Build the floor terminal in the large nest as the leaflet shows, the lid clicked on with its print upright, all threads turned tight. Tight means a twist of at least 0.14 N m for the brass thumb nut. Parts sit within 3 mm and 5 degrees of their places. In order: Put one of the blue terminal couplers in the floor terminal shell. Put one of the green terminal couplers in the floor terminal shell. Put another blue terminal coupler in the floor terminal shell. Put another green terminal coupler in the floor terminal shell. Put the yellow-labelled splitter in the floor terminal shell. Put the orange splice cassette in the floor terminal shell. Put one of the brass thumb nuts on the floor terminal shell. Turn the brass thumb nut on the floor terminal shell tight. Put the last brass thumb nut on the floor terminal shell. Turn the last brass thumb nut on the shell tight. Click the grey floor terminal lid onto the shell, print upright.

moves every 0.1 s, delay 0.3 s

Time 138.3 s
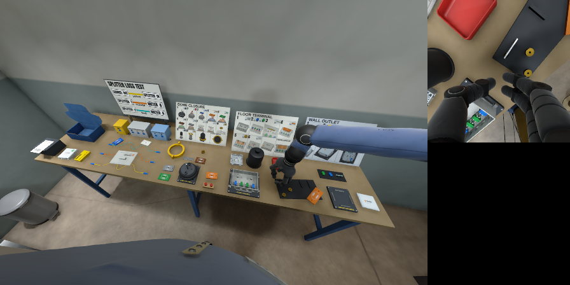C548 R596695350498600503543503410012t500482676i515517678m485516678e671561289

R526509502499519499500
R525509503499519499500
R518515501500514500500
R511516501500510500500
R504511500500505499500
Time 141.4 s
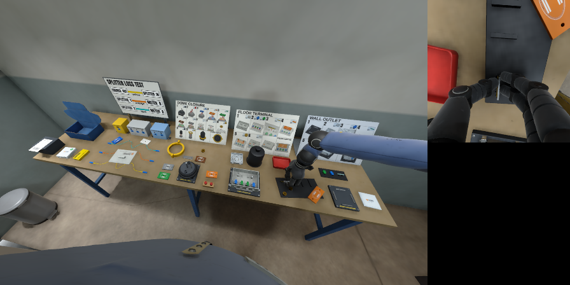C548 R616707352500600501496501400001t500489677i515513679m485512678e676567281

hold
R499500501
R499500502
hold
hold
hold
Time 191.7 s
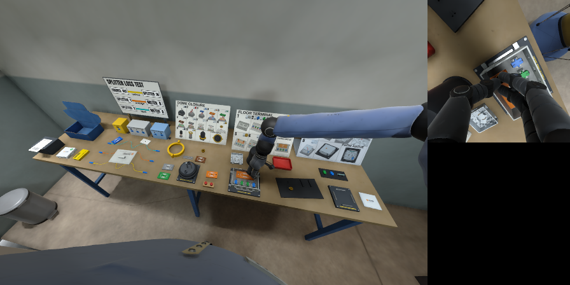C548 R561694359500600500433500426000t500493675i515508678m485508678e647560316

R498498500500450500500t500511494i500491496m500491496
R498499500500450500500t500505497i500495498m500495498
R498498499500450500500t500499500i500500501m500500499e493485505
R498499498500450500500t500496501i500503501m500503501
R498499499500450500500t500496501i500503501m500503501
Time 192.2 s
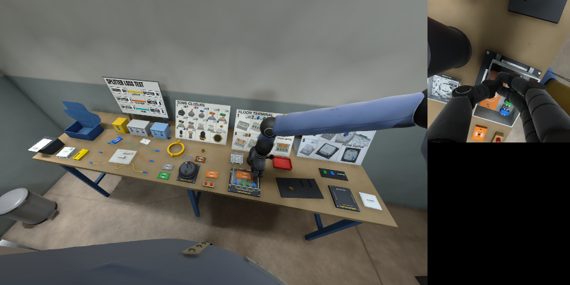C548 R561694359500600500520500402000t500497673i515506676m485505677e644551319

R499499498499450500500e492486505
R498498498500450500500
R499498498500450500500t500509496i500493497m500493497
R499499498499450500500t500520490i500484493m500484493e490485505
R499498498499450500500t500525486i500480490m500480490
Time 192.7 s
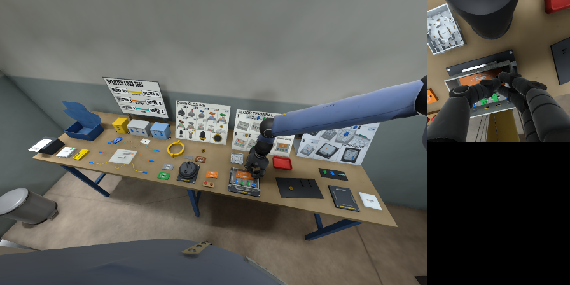C548 R560694358500600500591500458000t500492674i515508677m485508678e639544323

R499499498500450500500t500517491i500486493m500486493
R500498498500450500500t500511494i500491496m500491496e489484505
R499501498500458500500t500505497i500496498m500495498
R499508499500477500500t500499500i500500501m500500499e503512500
R499513499499501500500t500495501i500503501m500503501e519536493
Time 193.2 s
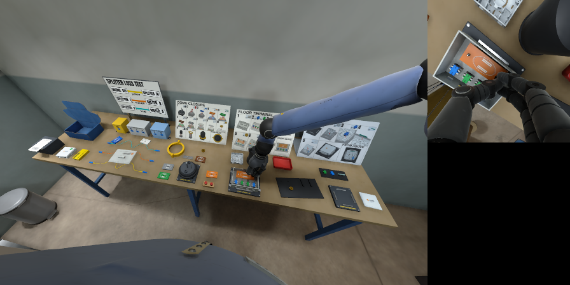C548 R560694358500600500588500548000t500497673i515505676m485505676e633534325

R500508500500525500500t500496501m500503501e522538490
R499504500500542500500t500502499i500500501m500498499e516529492
R498504501500549500500t500514494i500492497m500488495e510523495
R498504501500551499500t500524487i500484492m500480490
R498503501501551499500t500524487i500483492m500480490
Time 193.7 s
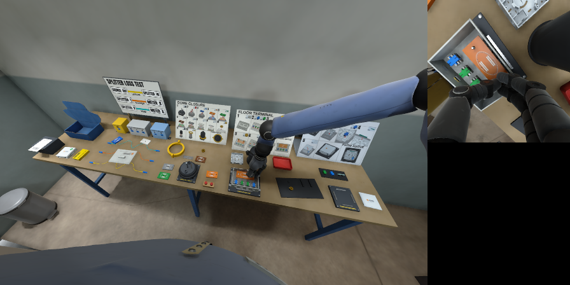C548 R560696358500600500585500553000t500494673i515505675m485508677e636541325

R498503501501551499500
R499503501500551500500i500483492e508520495
R499503501500552500500
R500503501501551500500
R500503501501551500500t500522488i500482492m500480490
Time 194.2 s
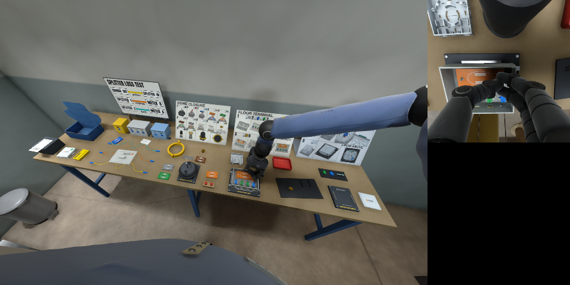C548 R560697358500600500593500464000t500498672i515504675m485505676e642551322

R500503501500551500500e505517495
R501503500500551499500t500522487
R501503500500551499500
R501503500500549500500
R501503499500547500500e506512494
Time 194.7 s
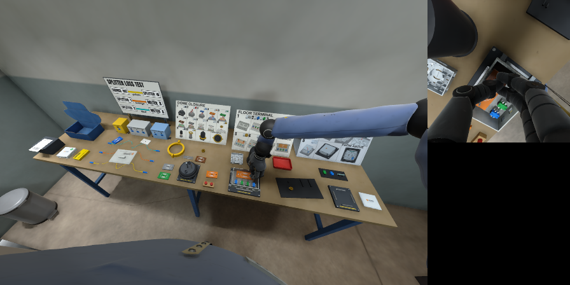C548 R561697359500600500527500404000t500498673i515504675m485506677e646559319

R501503499500547500500e501506498
R501503498500549499500
R501503498501551499500e505514494
R501503497501551500500
R500503497500551500500
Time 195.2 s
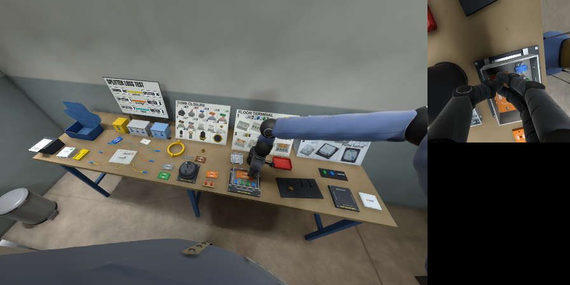C548 R561697359500600500443500418000t500498673i515504676m485506677e648564316

R500503497500550500500e504516494
R499503497500550499500
R499503497500549499500i500482491
R499503496500549500500e503515494
R498503496500549500500e503514494
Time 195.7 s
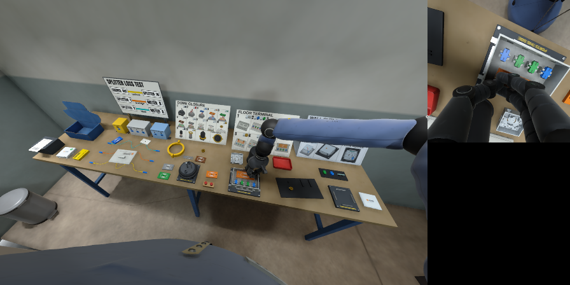C548 R562696359500600500400500496000t500498673i515504675m485505677e650571313

R498503497500549500500e502513495
R497503497500549500500
R497503497500549500500
R496503497500549500500
R496503497500549499500e500512497
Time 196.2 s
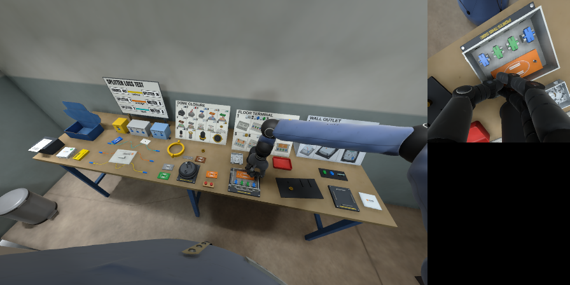C548 R562697358500600500434500576000t500498673i515504675m485505677e651577311

R496503498500549499500e499511498
R496503498500537500500
R497503498500518500500
hold
hold
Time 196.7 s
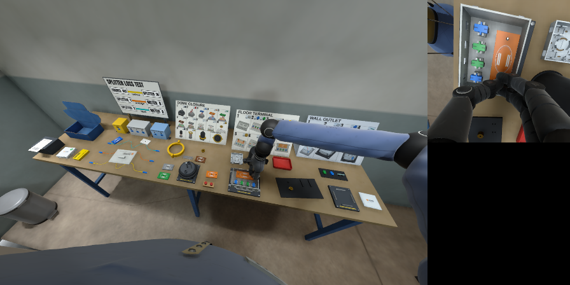C548 R561697358500600500516500599000t500498673i515504675m485505677e651583309

R497495498e501487503
R497489498500497500500e499476507
R498489499500480500500e499478506
R499494499499462500500e499485504
R500498500499454500500e499489503
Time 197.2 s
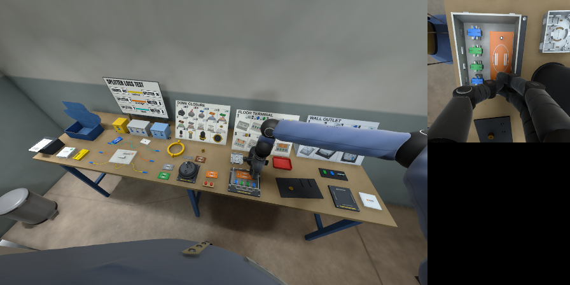C548 R561696357500600500523500597000t500498673i515504676m485505677e651582309

R501499500500453500500
R501499500500452500500e501490501
R500498500500452500500
R499498500499452500500t500518490i500484493m500483492e499489503
R500499500499453500500t500512493i500489495m500488494
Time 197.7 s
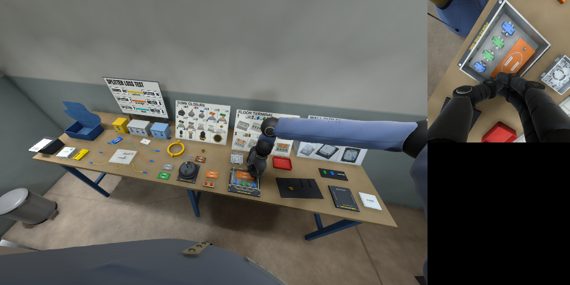C548 R561694357500600500453500588000t500498673i515504676m485505677e651573312

R500499501500452500500t500506496i500494497m500493496e498489503
R499499501500452500500t500501499i500499499m500498499
R499498501500452500500t500495501i500503501m500502500e497486504
R498499500500453500500i500503502m500502501
R498499500500455500500i500503501
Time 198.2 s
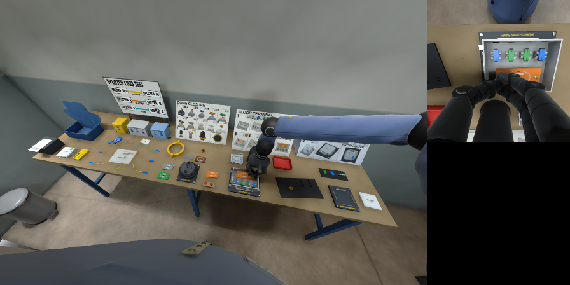C548 R562694358500600500402500519000t500497673i515505676m485506677e650567314

R499499500499456500500
R499498500499454500500e499497501
R498498500500451500500t500504499i500496499m500497499
R498499500500450500500t500514493i500487494m500488494
R498499500500450500500t500524486i500480490m500480490
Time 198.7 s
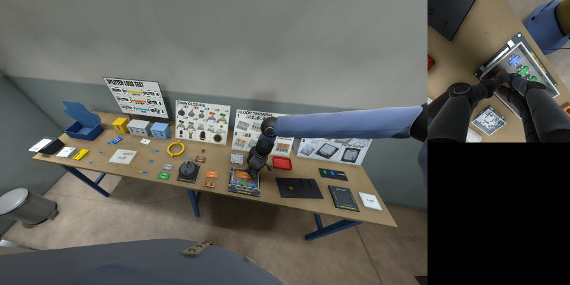C548 R562694359500600500422500438000t500493674i515508678m485508678e648561316

R497499500500450500500t500517491i500486493m500486493e494484506
R497499499500450500500t500510495i500491496m500492496
R498498500500450500500t500504497i500496498m500496498
R498499499499450500500t500498500i500501500m500501500e495487504
R498498499500450500500t500495501i500503501m500503501
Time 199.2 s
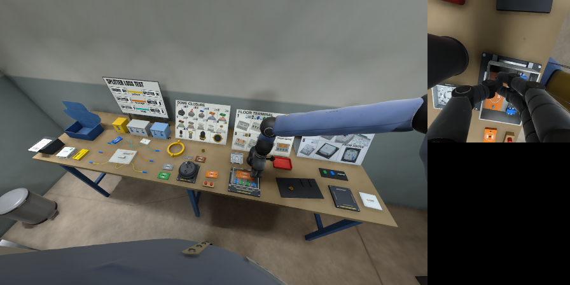C548 R561693359500600500503500400000t500497673i515505676m485505677e645555318

R498498498500450500500m500503501e493484505
R499498498500450500500
R498499499499450500500t500504499i500497499m500497499
R498500498499450500500t500516493i500488494m500488494e491486505
R499498498500450500500t500525487i500480490m500480490
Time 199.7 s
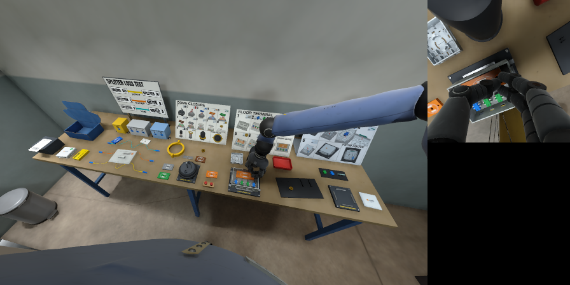C548 R560694358500600501582500443000t500492674i515508677m485508678e641548321

R499498498500451501500t500520489i500483492m500483492
R499498498499450500500t500513493i500489495m500488495e492484504
R500499498499450500500t500506496i500493497m500493497
R499502499500459500500t500501499i500498499m500498499e488485506
R499509499500479500500t500496501i500503501m500502501e488493507
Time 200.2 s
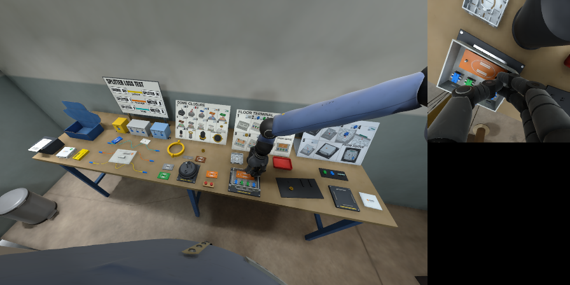C548 R560694358500600500595500532000t500498673i515505676m485505676e636538324

R499511499500504500500t500496501m500503501e495505504
R499506500500529500500t500496501e507515498
R498503500500544500500t500499501i500502502m500501500e513521495
R499503500500550500500t500511496i500493498m500491496
R499503501500552500500t500521489i500485493m500482491
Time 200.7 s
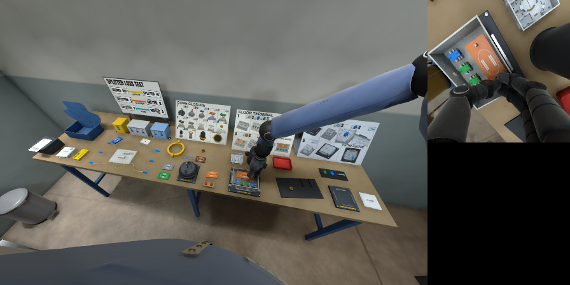C548 R561697358500600500577500564000t500494673i515505676m485508677e631533327

R499503501500552499500t500524486i500482491m500479489e511520495
R499503501501551499500t500523487
R498502501501551499500
R499502501500552500500e511522493
R499502501500552500500m500480490
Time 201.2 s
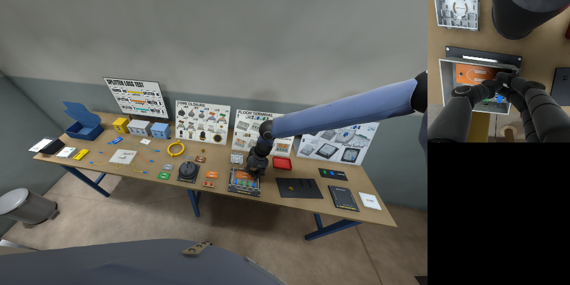C548 R560697358500600500598500478000t500497672i515504675m485506676e637543325

R500502501501551500500i500482492
R500502501501551500500t500522487e509520493
R501502501500551500500
R501502501500552500500
R501503500501551500500i500481491m500479489e507519493
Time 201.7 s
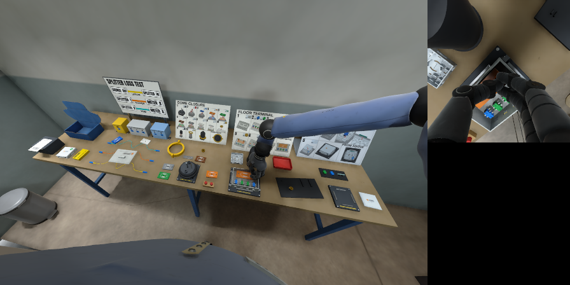C548 R561697359500600500541500409000t500498673i515504675m485506677e642551321

R502503500501551499500
R502503499500552500500
R502502499500551500500e508518492
R501502498501551499500
R501502498501551499500
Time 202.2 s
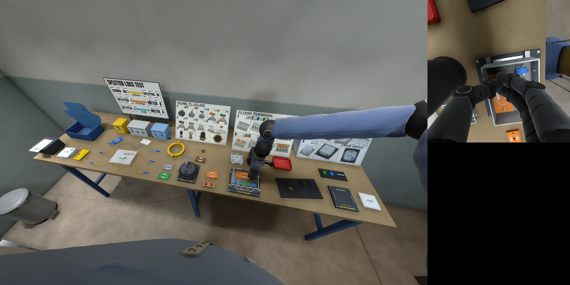C548 R561698359500600500451500413000t500498673i515504675m485506677e646560318

R501502497500551500500e505517493
R500502497500550500500
R500502497500549500500
R500502497500549499500e504516494
R499502497500549499500t500521487i500482491
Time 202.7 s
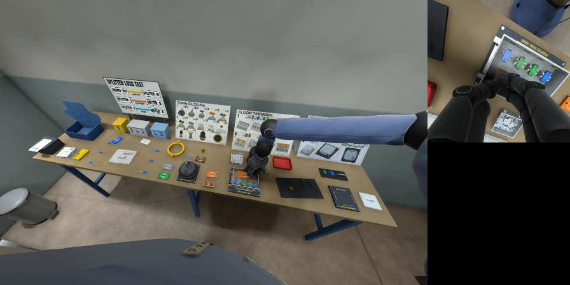C548 R561697359500600500401500487000t500498673i515504675m485506677e649567315

R499502497500549499500t500519489i500484492m500482491e503514495
R498502496500550500500t500517491i500486494m500484492
R498502496500549500500
R497502496500549500500t500515492i500488495m500486493e501515495
R497503497500549499500t500512494i500490496m500488494e500512497
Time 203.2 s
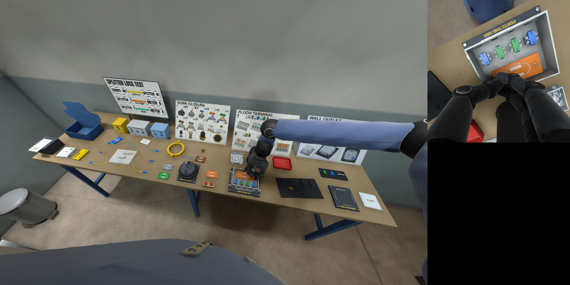C548 R561697358500600500428500569000t500498673i515504675m485505677e650574312

R496503497500549500500t500508496i500493497m500491496
R496503498500544500500t500505498i500496499m500494497
R497503498500527500500t500501500i500498500m500496499
Rt500499501i500500501m500498499
hold
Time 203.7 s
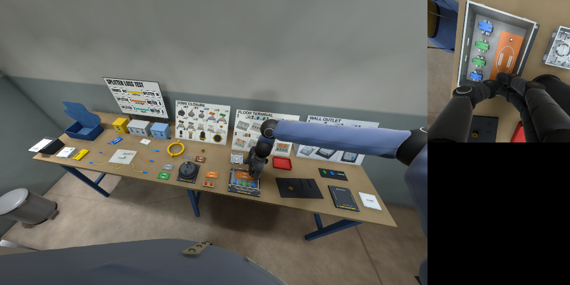C548 R561697358500600501509499600000t500498673i515505676m485506677e651580310

hold
R498495499e499487504
R498489499500498500500e501473506
R498489500500481500500e501475505
R500494499499462500500i500498499m500497499e500484503
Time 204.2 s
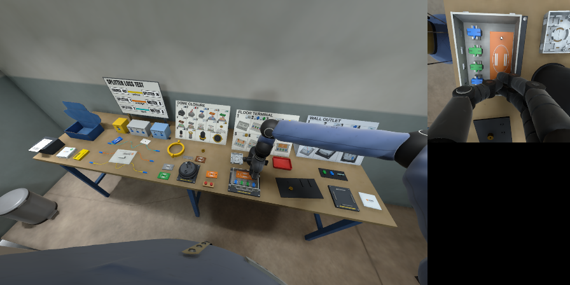C548 R561697358500600500523500597000t500497674i515505676m485508678e651582310

R501498499499453500500t500501500m500496499e500489502
R501499499500452500500t500502499i500497498m500496498
R501499500500452500500i500497499m500496498e499491502
R500498501500452500500m500495498
R499498501500452500500t500499501i500499500m500498499e498489503
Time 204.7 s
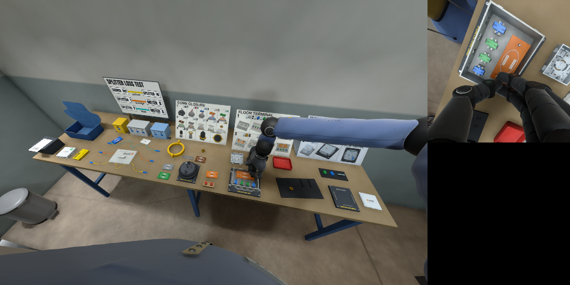C548 R561694357500600500469500595000t500496675i515506677m485507678e650571313

R500499500499452500500t500497501i500501500m500499500
R500499500499452500500m500499500e497487504
R499499500500452500500i500501500m500500499
R498498501500452500500m500499499
R499499501500453500500e499497501
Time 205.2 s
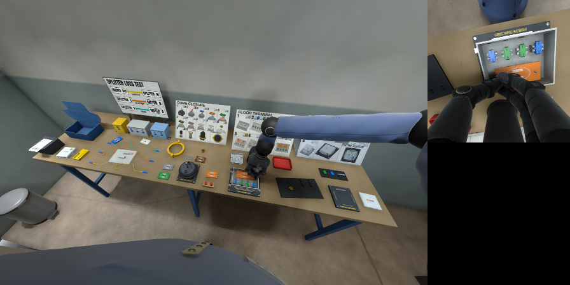C548 R562694358500600500406500535000t500496675i515506677m485507678e649565314

R499499500500454500500
R499499500500454500500
R498498500500453500500
R498499500500452500500e495487506
R497499500500452500500
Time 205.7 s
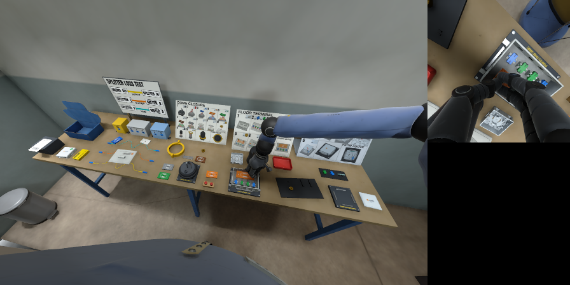C548 R562694358500600500413500450000t500495674i515506677m485507678e648560316

R497498500499452500500t500498501
R498498500499451500500e494486505
R498499499500450500500t500497501i500502501
R498498499500449500500e493484505
R498499499500449500500
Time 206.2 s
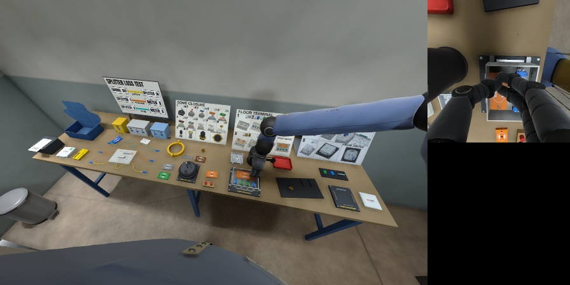C548 R561693359500600500485500401000t500495675i515506677m485507678e645553319

R498498499500449500500t500498500i500501500e492485505
R498499498500450500500t500499500
R498499499499450500500e492484505
R499499498499450500500
R499498498500449500500i500499500e490483505
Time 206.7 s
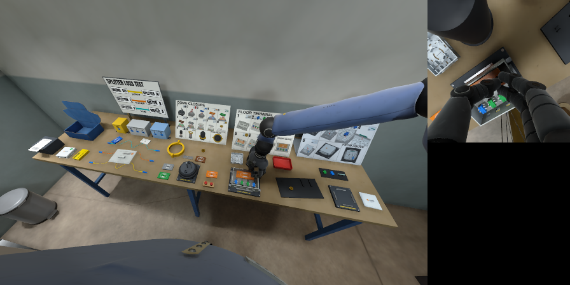C548 R560694358500600500572500430000t500493675i515508678m485507677e640545322

R499498498500449500500m500499500
R499498498499449500500t500501501
R500499498499450500500e488485505
R499503498500463501500t500501500e495498502
R499510499500483501500e507519498
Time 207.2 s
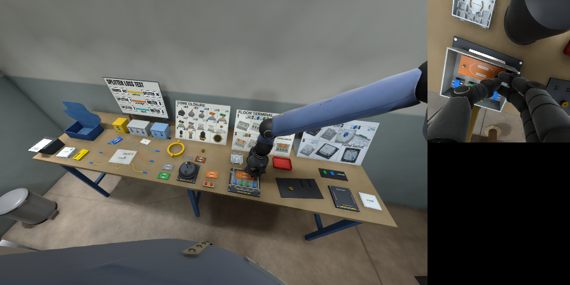C548 R560694358501600500598499517000t500493675i515507678m485506677e634536325

R499511499500509500500e519536493
R498506500500532500500i500498499e520536491
R498504500500545500500t500509496i500492497m500492496
R498504501500550500500t500519490i500484493m500483492
R498504501500552499500t500526484i500479489m500478488
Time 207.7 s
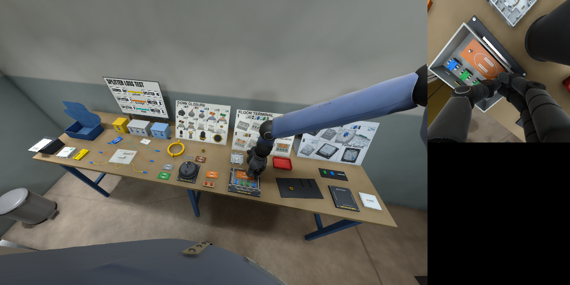C548 R561697358500600500589500546000t500494675i515507677m485507678e635539325

R498503501500552499500i500480490
R497503502501552500500t500523486e507519495
R498503501501552500500
R498502501501552500500
R499502502501552500500
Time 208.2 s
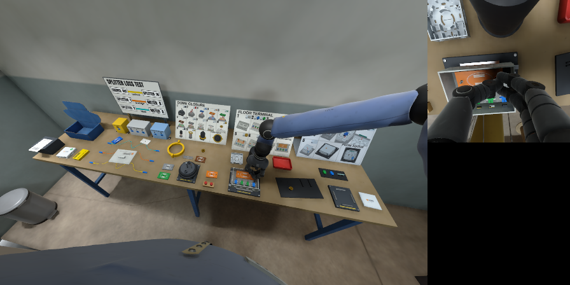C548 R561697358500600500591500458000t500498673i515504676m485505677e641550322

R499502502500552500500e507517494
R500502502500553500500
R500502502501552499500
R501502501501551499500
R501502501501550500500e506515493
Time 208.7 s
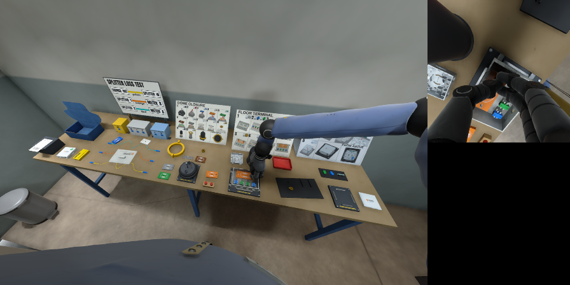C548 R561696359500600500518500402000t500498673i515504676m485506677e645558319

R502502500501549500500e504504496
R502502500501547499500
R501502500501546499500
R501502499500548500500e506514493
R501502498500549500500
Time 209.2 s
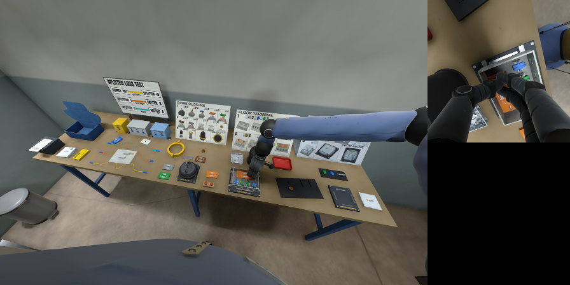C548 R561697359500600500434500425000t500498673i515504676m485505677e648564316

R501502498500549499500
R501502497500550499500
R501502496500550499500e504514494
R500502496500549499500e503512495
R499502496500550499500e503512495
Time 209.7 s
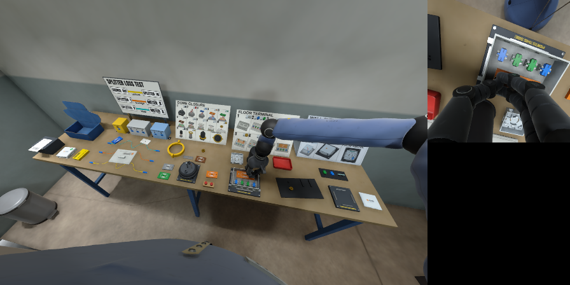C548 R561697359499600500400499503000t500498673i515504676m485505677e650571313

R499502496500550499500
R498502496500549499500
R498502496500549499500
R497502496500550500500e501512496
R496502496500550500500t500519489i500484492m500482491
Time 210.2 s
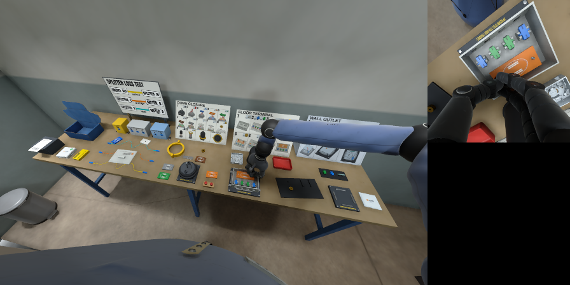C548 R561697358500600501441499581000t500498673i515504676m485506677e651577311

R496502496499545500500t500513493i500489495m500487494
R496502497499528500500t500507496i500494498m500491496
Rt500502499i500498500m500495498
Rt500505497i500496498m500492496
Rt500516491i500487494m500483492
